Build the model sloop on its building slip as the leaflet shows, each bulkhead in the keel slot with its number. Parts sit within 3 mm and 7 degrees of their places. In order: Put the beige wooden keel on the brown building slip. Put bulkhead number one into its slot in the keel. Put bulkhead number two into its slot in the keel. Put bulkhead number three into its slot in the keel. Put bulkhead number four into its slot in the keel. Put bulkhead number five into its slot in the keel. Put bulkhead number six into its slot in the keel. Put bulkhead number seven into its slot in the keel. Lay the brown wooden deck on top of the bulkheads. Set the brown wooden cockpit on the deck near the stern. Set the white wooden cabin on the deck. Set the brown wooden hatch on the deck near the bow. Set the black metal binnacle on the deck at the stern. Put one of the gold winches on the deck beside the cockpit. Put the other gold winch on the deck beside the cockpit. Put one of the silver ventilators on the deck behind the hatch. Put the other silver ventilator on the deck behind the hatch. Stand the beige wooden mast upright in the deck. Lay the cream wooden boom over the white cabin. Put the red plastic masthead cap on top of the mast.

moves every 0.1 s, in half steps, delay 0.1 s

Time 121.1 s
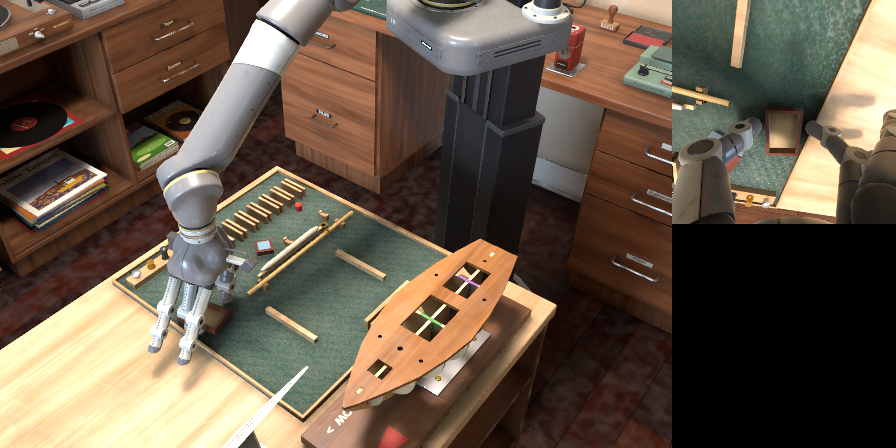C540 R441741470499600498456498410061t500457676i530624657m500541678r470624658e496611523

R498510498
R498506500
hold
hold
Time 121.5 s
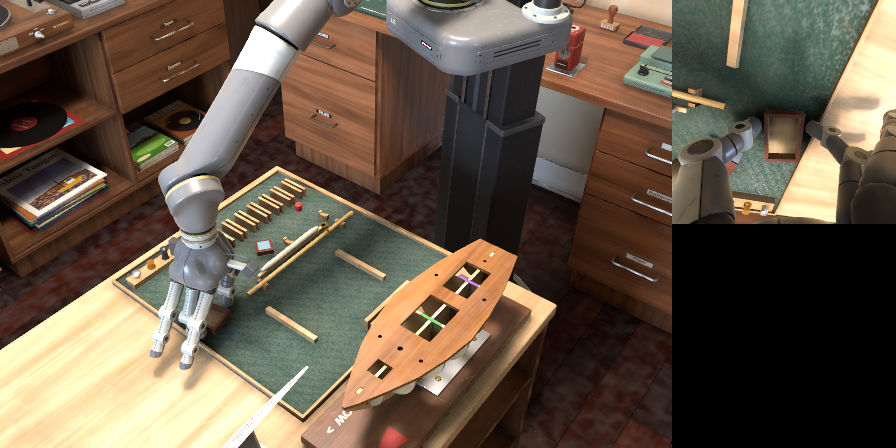C540 R441742470499600497457497410061t500457676i530624657m500541678r470624658e495612523

Rt500504500m500496500
R496504498t500505500m500495500
Rt500505500m500495500
R498506498t500505500m500495500
Rt500505500m500495500
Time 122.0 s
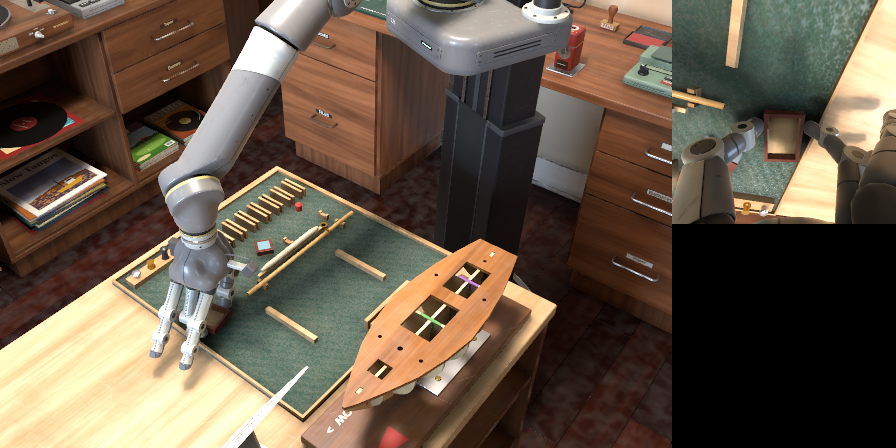C540 R441742470499600497457497410052t500461676i530624657m500536678r470624658e495612523

R498504498t500502500i500499501m500496499
R496502498t500504499i500495504m500491498r500498502
R496498498t500507498i500493506m500487497r500493506
R496494498i500492506r500490508
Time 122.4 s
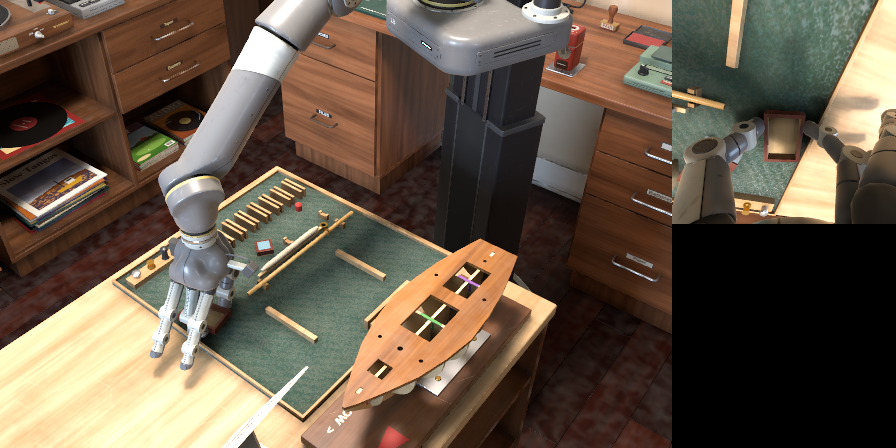C540 R441742470499600497457497410050t500462676i530620660m500535678r470622660e495611523

R504490500t500509498i500492506m500487497r500491507
R534478513502492500500i500492506r500492506
R565462526502482500500i500492505r500492505
R589448537502472500500i500492505r500493505
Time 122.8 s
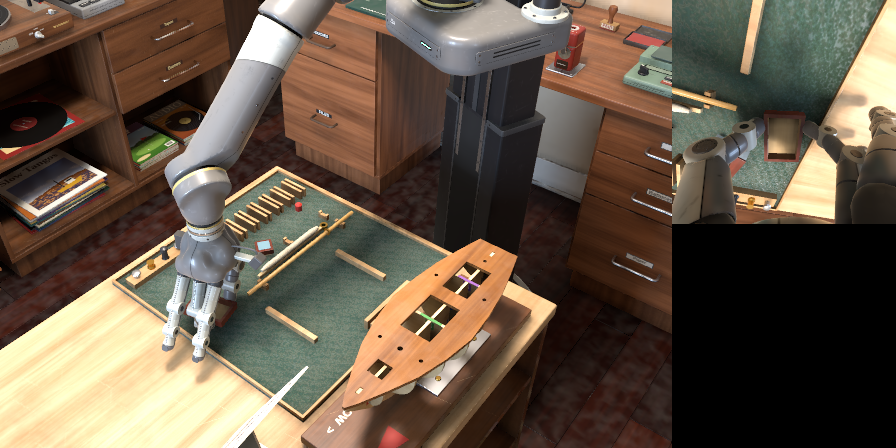C540 R448736473499600497463497407049t500463676i530611668m500535678r470610669e499600524

R601444545504466500500i500492505r500494504
R607442545504462500500i500492505r500495503e563384522
R607442545504460500500i500492504r500499500e567392528
R609442541504462498500i500493504r500499500e567402532
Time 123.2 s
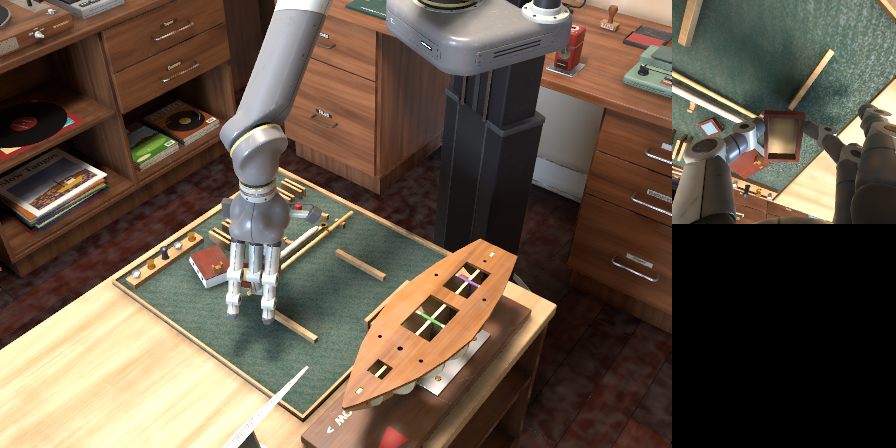C540 R471723482498600498490498400049t500463676i530601674m500535678r470604673e510577529

R609444539506462498500i500494503r500498501e569410534
R611446533506462500500r500495502
R615448525504462500500
R620452516504462500500r500496502
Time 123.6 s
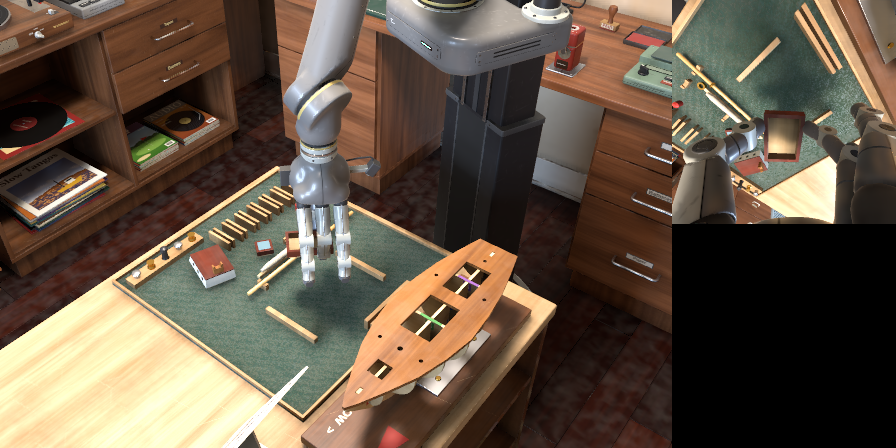C540 R497710489498600499519500402049t500463676i530595676m500535678r470600674e524560536

R620458506504462500500r500495502
R622466488504462502500
R621474468504462502500
R616486447504462502500
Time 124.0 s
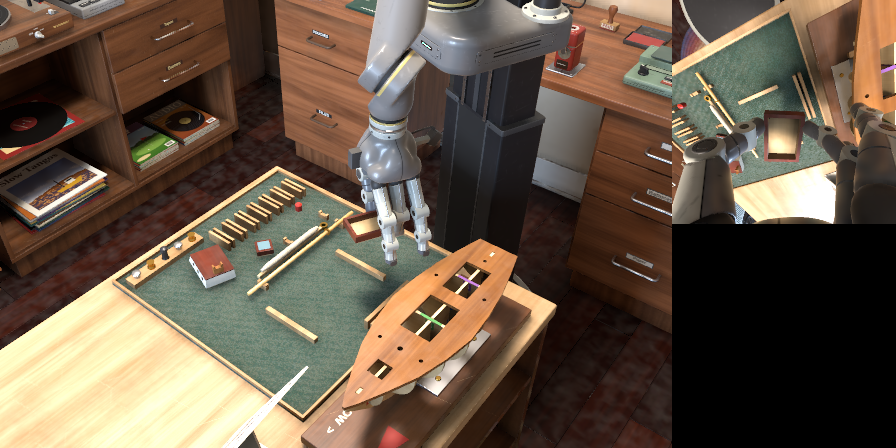C540 R524701487496600500547502412049t500463676i530595676m500535678r470595676e539552540

R606496429504462500500
R602508419502462500500
R596514419500464502500e557530464
R578520436500472502500e551528469
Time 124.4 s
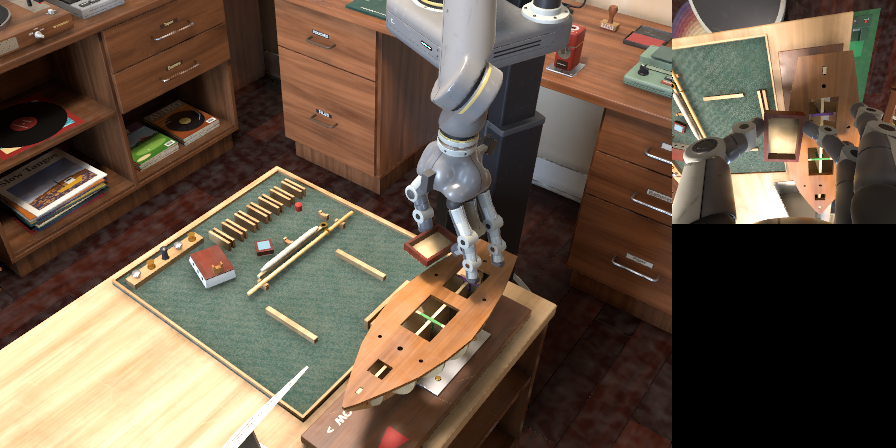C540 R547702471494600500570504429049t500463676i530595676m500535678r470595676e550557532

R551522457500480500500e535524477
R523518479
R502512492
R498508500
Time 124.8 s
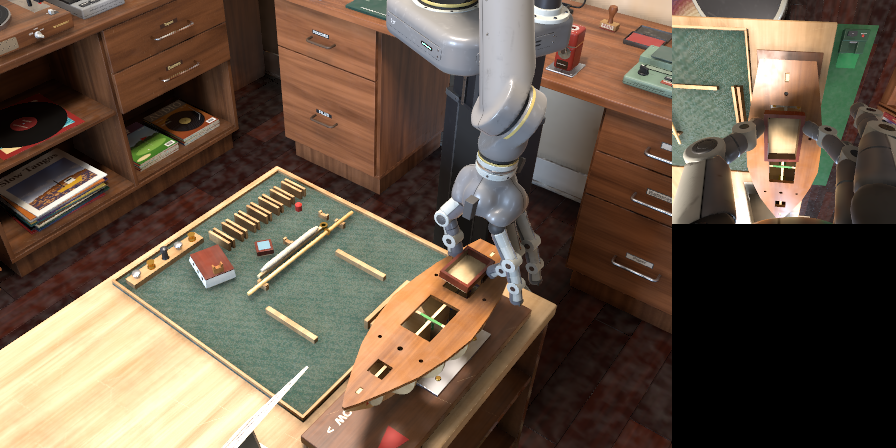C540 R554705465494600500576505435049t500463676i530595676m500535678r470595676e554562528

hold
hold
hold
hold
R496508500498496500500
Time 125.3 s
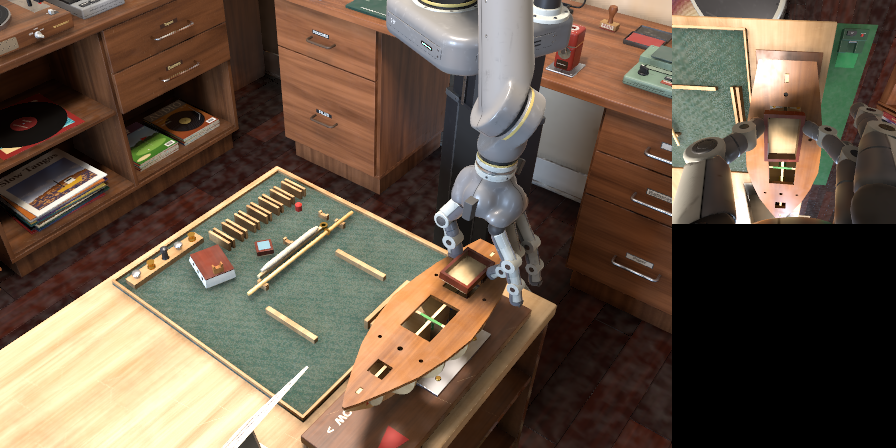C540 R554706465494600500576504435049t500463676i530595676m500535678r470595676e553562528

R494514502
R496516502498498500500
R498514500
R504508498
